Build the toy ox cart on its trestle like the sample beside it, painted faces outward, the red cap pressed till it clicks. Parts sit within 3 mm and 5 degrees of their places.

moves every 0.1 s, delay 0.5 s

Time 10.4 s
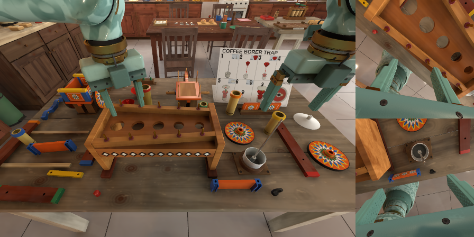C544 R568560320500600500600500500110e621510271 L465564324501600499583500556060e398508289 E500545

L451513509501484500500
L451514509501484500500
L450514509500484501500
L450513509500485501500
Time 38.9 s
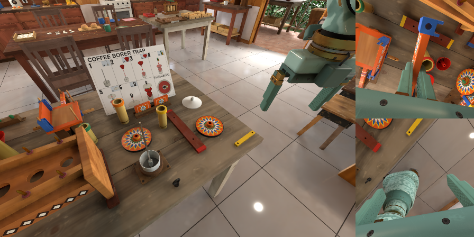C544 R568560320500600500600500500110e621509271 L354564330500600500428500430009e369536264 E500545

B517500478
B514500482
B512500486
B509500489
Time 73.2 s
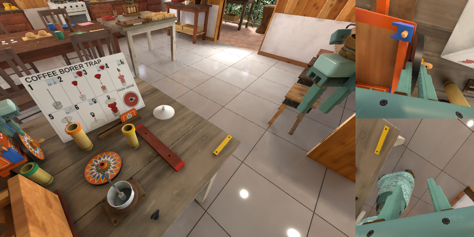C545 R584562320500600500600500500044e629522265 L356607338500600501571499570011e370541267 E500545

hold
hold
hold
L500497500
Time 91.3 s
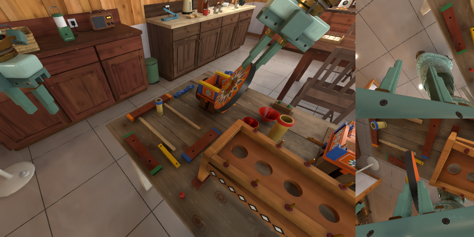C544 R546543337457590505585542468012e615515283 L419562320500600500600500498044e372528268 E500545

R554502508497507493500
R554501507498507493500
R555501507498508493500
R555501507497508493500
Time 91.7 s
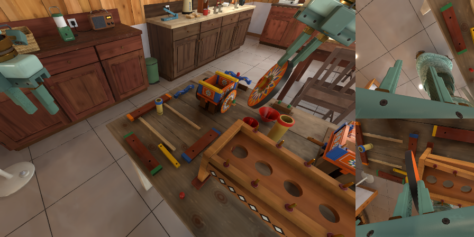C544 R569543340467594506585532457012e620516277 L419562320500600500600500498044e372528268 E500545

R555502507497507492500
R554502507497507492500
R552508507498507493500
R549518506498507493500
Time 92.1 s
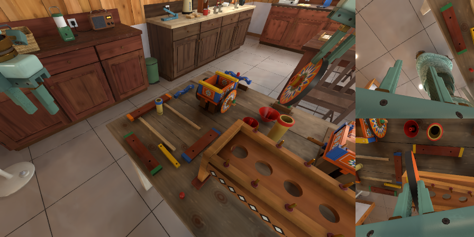C544 R593543343477597505582522448012e621515275 L419562320500600500600500498044e372528268 E500545

R540531505498507493500
R526543503498505494500
R514550501499504495500
R506553500500503496500e516522490
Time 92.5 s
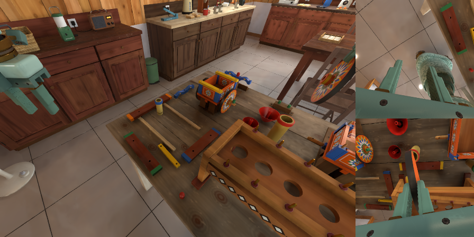C544 R617543346487599502578512438012e618514278 L419562320500600500600500498044e372528268 E500545

R502551500500502498500e511518491
R500548500500502499500e508519495
R500546499
R500544499
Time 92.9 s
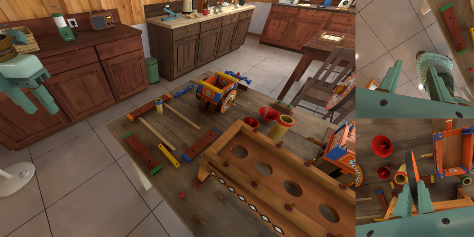C544 R633556349496600500572503431012e618520281 L419562320500600500600500498044e372528268 E500545

R500539500
R500534500
R500523499
R500510499
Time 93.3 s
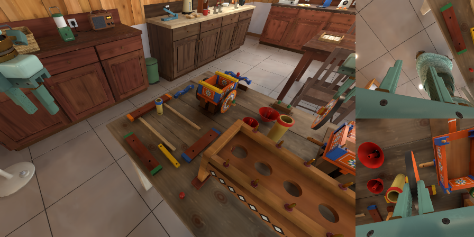C544 R635579349500600500569500428012e623530278 L419562320500600500600500498044e372528268 E500545

hold
hold
hold
hold
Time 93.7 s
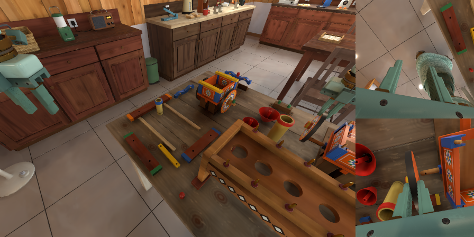C544 R635596349500600500569500428012e625537278 L419561320500600500600500498044e372528268 E500545

R499507499
R498515498
R499517497499501500500
R500515496
R502509495
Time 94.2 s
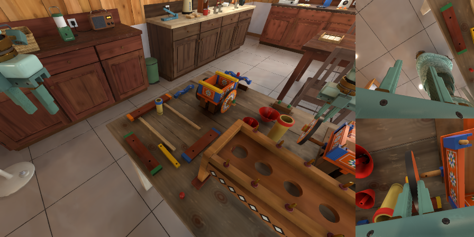C544 R635599349500600500569500428012e625538278 L419561320500600500600500498044e372528268 E500545

R505502494
R506499493
R506499494
R503499496
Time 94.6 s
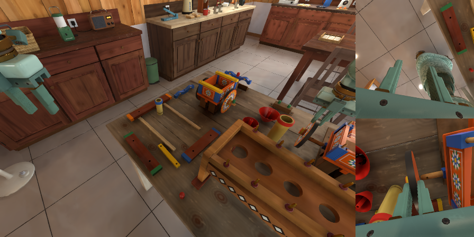C544 R635605348500600499569500427012e625540278 L419561320500600500600500498044e372528268 E500545

hold
hold
hold
R502498497
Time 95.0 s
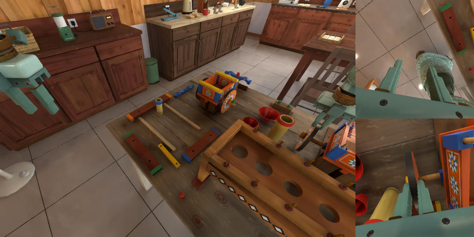C544 R636607346500600499568500427012e626541276 L419561320500600500600500498044e372528268 E500545

R505498493
R507498491
R507499491
R510499488
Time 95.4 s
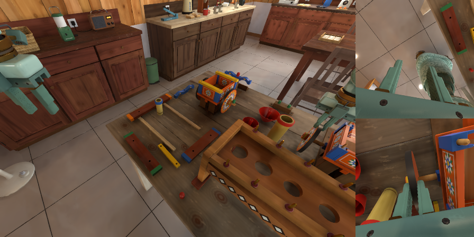C544 R637607345500600499568499427012e627541275 L419561320500600500600500498044e372528268 E500545

R510499488
R509499490
R507499492
R504499495
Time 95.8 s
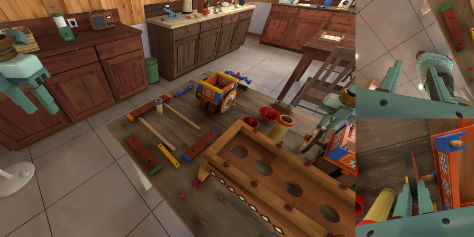C545 R639607343500600500568500427012e628541272 L419561320500600500600500498044e372528268 E500545

hold
hold
hold
R499499499500500500510 L513510502500496500516
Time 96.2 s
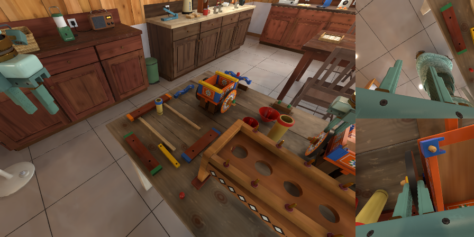C544 R643607339500600500568500427012e630541269 L419561320500600500600500498044e372528268 E500545

R499496499500500500505 L527521504500492500500
R500483500 L536527505500490500500
R499469499 L541530506500489500500
R492463497e502486495 L543532507500489500500
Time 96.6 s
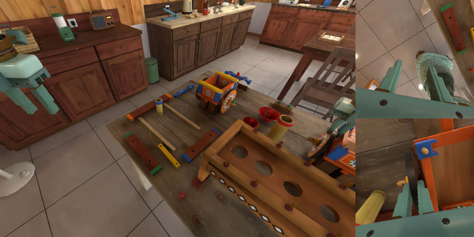C544 R644607337500600499568500427012e631542268 L419561320500600500600500498044e372528268 E500545

R483463495e503486493 L543532507501488500500
R469469492e504488489 L543532507501488499500
R457477489 L543532507501488499500
R452480487 L543532507501488499500
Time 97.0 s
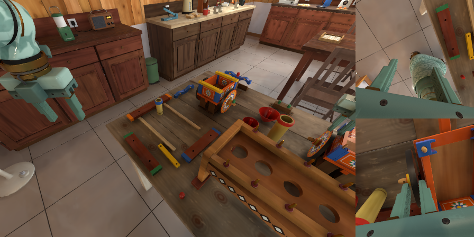C544 R644602338500600500568500427017e631541267 L431571322500600500599500510060e376529275 E500545

R451481487 L544532507501488499500
R450480487 L543532507500488500500
R450480487 L543532507500488500500
R451480487 L543532507501488499500
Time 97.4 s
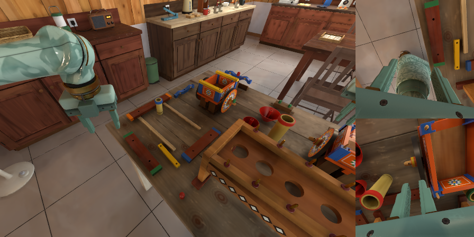C545 R634587335500600500568500427017e633534263 L450585325499600499596501528060e386532287 E500545

R450481487 L543533507502488499500
R450481487 L541534507501488500500
R450480488 L536535506501490500500
R450480488 L522535504501494499500
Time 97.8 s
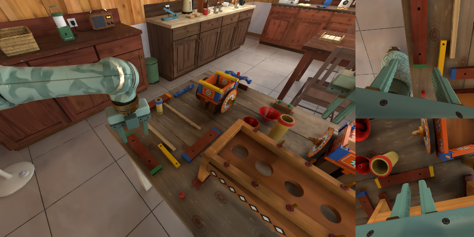C544 R612578329501600500568500427017e633531261 L469599328499600499589501545060e401538299 E500545

R451481487 L508531501
R458483488500500501500 L501518500
R468487491
R482493495
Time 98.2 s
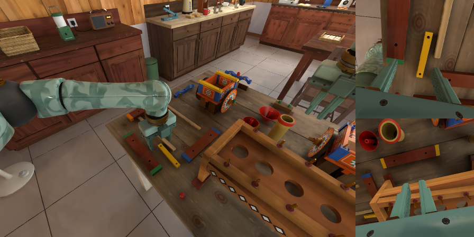C544 R591569324501600500568499427017e631525264 L488614331499600499580502561060e419545307 E500545

hold
hold
R500500499
L501501499500500500480
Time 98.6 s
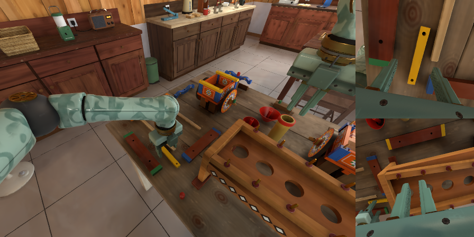C544 R572561320500600500569500427017e625517270 L492625332500600499577501563060e426553308 E500545

L506507495500499499500e506502497
L511513492e509507497
L509518494
L503521497
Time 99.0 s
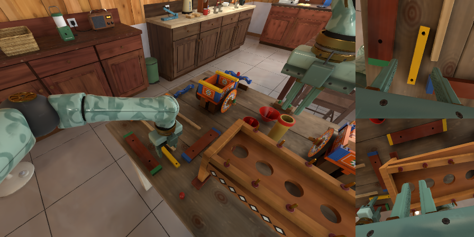C544 R569560319500600500568500427017e623515272 L492625332500600500578500563060e425553308 E500545

L501517500
L500512499
L500505499
hold
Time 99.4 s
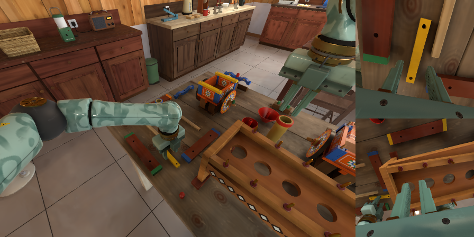C544 R569562320500600500569500427017e623515273 L495631331501600500577500564040e427556308 E500545

hold
L500500499500500500460
hold
hold
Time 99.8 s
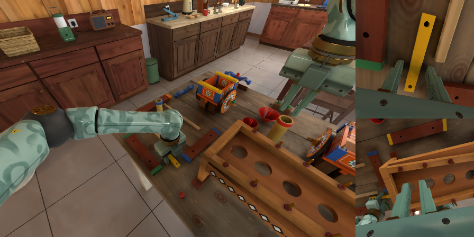C544 R569562319500600499569500427017e623516272 L495638330501600500577500564040e429561307 E500545

hold
hold
hold
R499495500 L499487500
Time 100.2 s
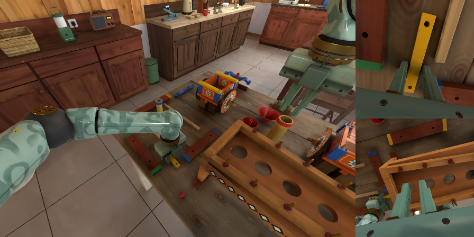C544 R569562319500600499569500427017e623516272 L495638330501600500577500564017e429562307 E500545

R499491500 L499475500500499499500
L499470500
R500498500 L497471500500501500500
L488473504500506500500
L476476507500511500500
L465478510500516500500
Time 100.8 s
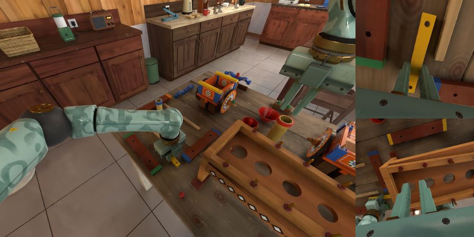C545 R569561320500600499569500427017e623515272 L495634330501600500577499564016e429560307 E500545

L458480512500520501500
L455480514500521501500
L455481514499521501500
L455481513499521501500
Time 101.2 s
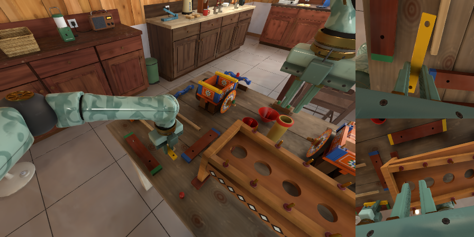C544 R569560320500600499569500427017e622514272 L491622332502600500580498559016e424553308 E500545

L455480513500521501500
L455480514500521501500
L455481514500521501500
L455480514500521500500
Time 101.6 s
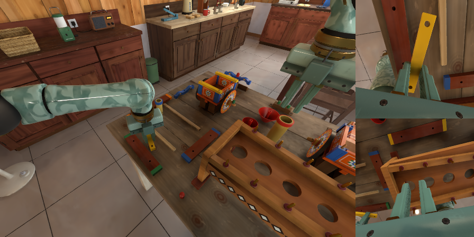C544 R569560320500600499569500427017e622514272 L473613337502600500594498533016e410548304 E500545

L455480513500521500500
L455480513500521501500
L455480514500521501500
L456480514500521501500
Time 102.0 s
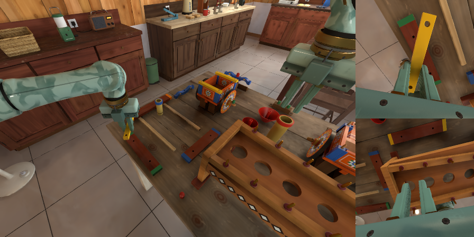C544 R569560320500600499569500427017e623514273 L453604344501600500600499501016e398545298 E500545

L455481513500521501500
L455481513500521501500
L457481513500520501500
L464484511500517501500
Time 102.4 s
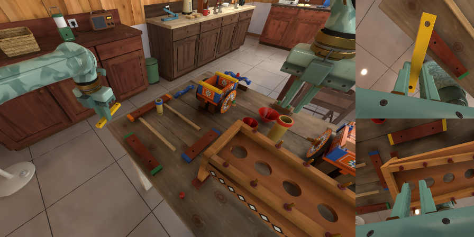C544 R569560320500600499569500427017e623514273 L433596350501600500595499469016e390544292 E500545

L473487508501513501500
L486493504501507501500
L496497501
hold
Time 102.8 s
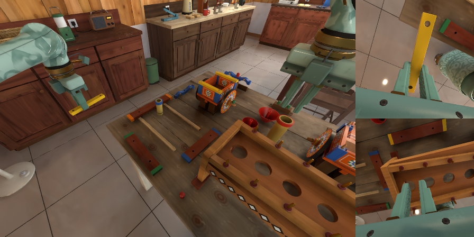C544 R569560320500600500569500427017e623514272 L413587357501600499580499441016e387542289 E500545

L500500500500500500500
L500500500
hold
hold
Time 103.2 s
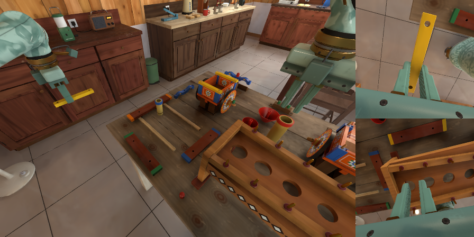C544 R569560320500600499569500427017e623514273 L403583360500600500570500429016e387541289 E500545

B500500497
B500501490
B500501483
B500501477
B500502471
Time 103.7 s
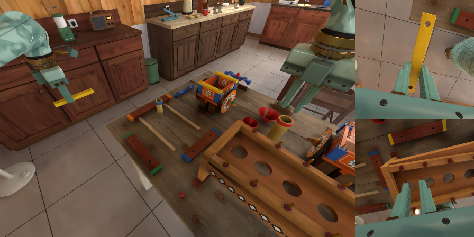C544 R569560320500600499569500427017e623514272 L403583360500600500570500428016e387541290 E500545

B500502464
B500502458
B500503452
B501503447
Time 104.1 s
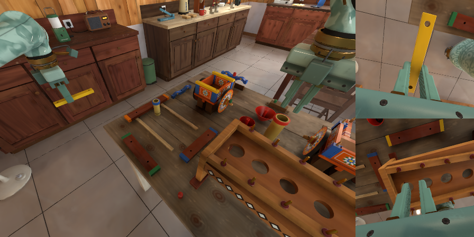C544 R569560320500600499569500427017e623514272 L403583360500600500570500428016e387541290 E500545

B501503442
B500504437
B500504432
B500504429
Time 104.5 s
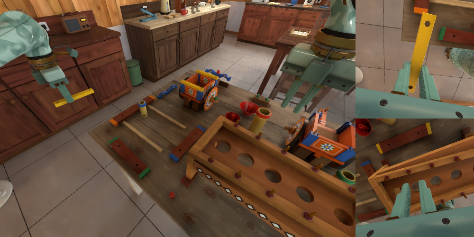C544 R569560320500600499569500427017e623514272 L403583360500600500570500428016e387541290 E500545

B500504426
B501504423
B501505421
B500505419
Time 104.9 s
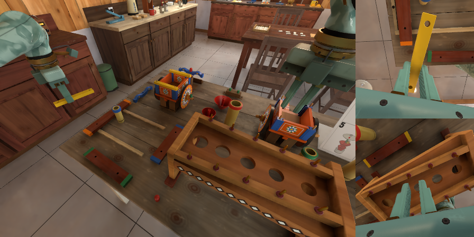C545 R569560320500600499569500427017e623514272 L403583360500600500570500428016e387541289 E500545

B500505418
B501505418
B501505418
B501504418
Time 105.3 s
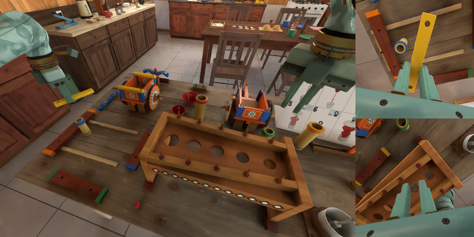C544 R569560320500600499569500427017e623514272 L403583360500600500570500428016e387541290 E500545

B500504419
B500505420
B500505423
B501504426
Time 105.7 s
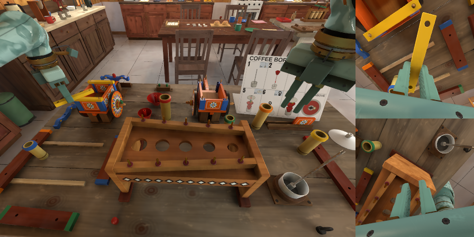C544 R569560320500600500569500427017e622514273 L403583360500600500570500428016e387541290 E500545

B501504429
B500504432
B500504437
B501503442
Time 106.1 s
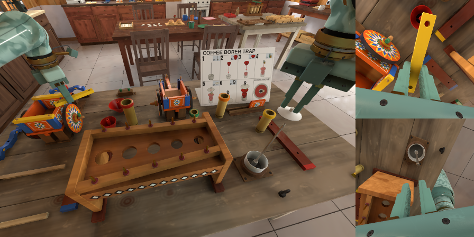C544 R569560320499600499569500427017e622514272 L403583360500600500570500428016e387541290 E500545

B501503446
B500503452
B500502458
B500502464
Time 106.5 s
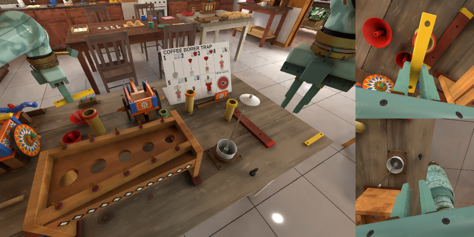C545 R569560320500600499569500427017e624514270 L403583360500600500570500428016e389541292 E500545

B500502470
B500501476
B500501483
B500501490
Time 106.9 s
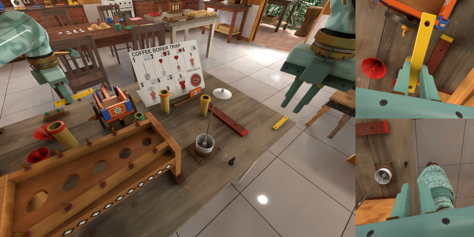C545 R569560320500600499569500427017e623514270 L403583360500600500570500428016e388541291 E500545

hold
hold
hold
hold
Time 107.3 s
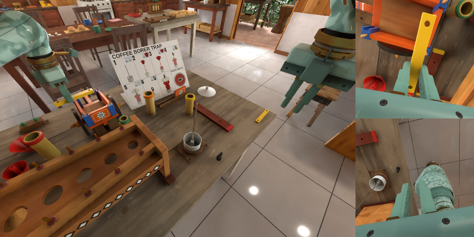C544 R569560320500600499569500427017e623514272 L403583360500600500570500428016e387541290 E500545

L505507503500501500500
L510515507500502500500
L511517508500503500500
L510514506
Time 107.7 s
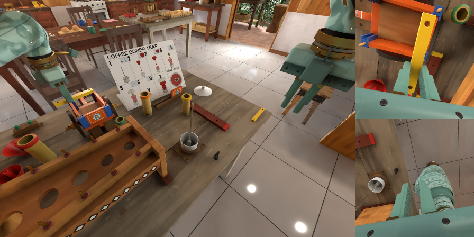C544 R569560320500600499569500427017e623514272 L403583360500600500570500429016e387541290 E500545

L506508503500501501500
hold
hold
hold
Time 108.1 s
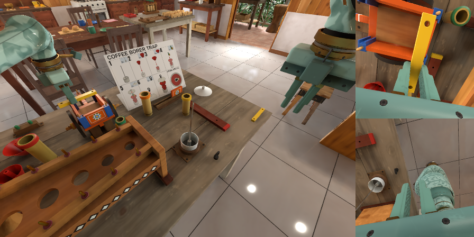C544 R569560320500600500569500427017e623514273 L405586361500600500569500427016e389542291 E500545

L506504497500500499500
L511508494
L510509494501499499500
L508508496
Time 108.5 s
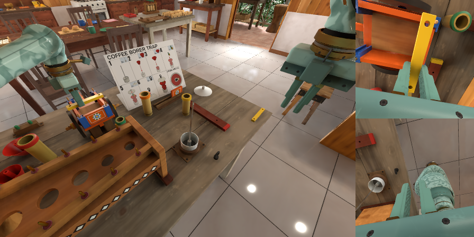C544 R569560320500600499569500427017e622514272 L408591363499600500567500426016e391544293 E500545

L504507497500500499500
L502507499
L500507500
L500507500
